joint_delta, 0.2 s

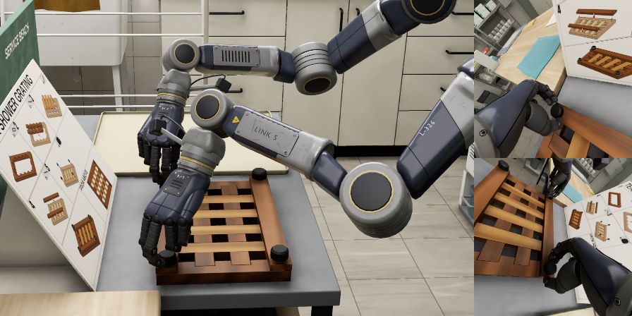R joints 28 54 -50 56 69 -76 -58, 600 -153 928, -1 -1 -100, 38 92 -1, 35, tips 15 22 124, 24 72 125, 7 72 125, -9 40 66, -21 39 60. L joints 12 51 -58 68 4 -98 87, 601 152 933, 1 0 -100, -62 -78 0, 35, tips 15 -22 124, 24 -72 126, 7 -72 125, -10 -40 66, -21 -39 59. Torso joints 658. Base. Camera 580 1158 1545, -8 -91 -41, -100 8 2

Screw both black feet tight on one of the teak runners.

R447559515372575424296496t500502500i500499500m500498500r499500500l501500499 L422532557398491426627497t500499500i500502500m500502500r500500500l500500500 B500500500
